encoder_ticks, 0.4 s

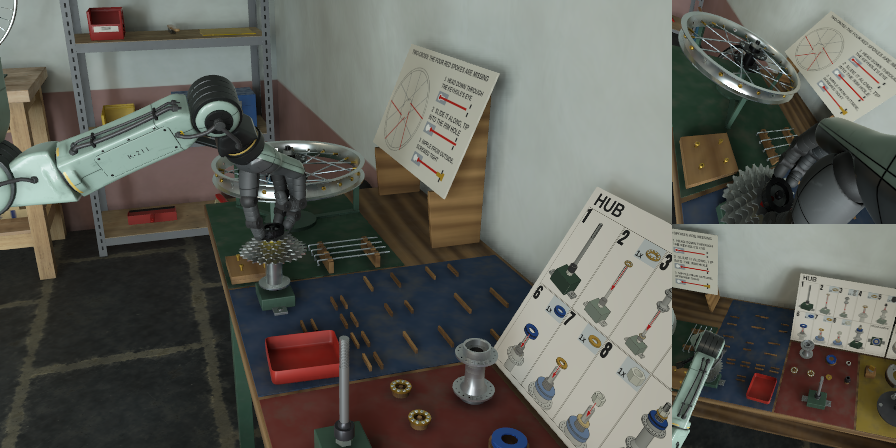R joints 2 -9 121 26 -84 -42, 464 88 149, 2 0 -100, 72 69 1, 41, tips 19 26 148, 31 86 150, 8 86 150, -13 49 80. Torso joints 801. Base. Camera 402 -979 586, 15 91 -38, 99 -16 -1
2072,1948,3420,2341,1093,1566,41,19,26,148,31,86,150,8,86,150,-13,49,80,801,0,0,2048

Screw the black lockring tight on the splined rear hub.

2109,2074,3289,2486,857,1201,41,20,25,148,31,86,150,8,86,150,-13,48,79,801,0,0,2048
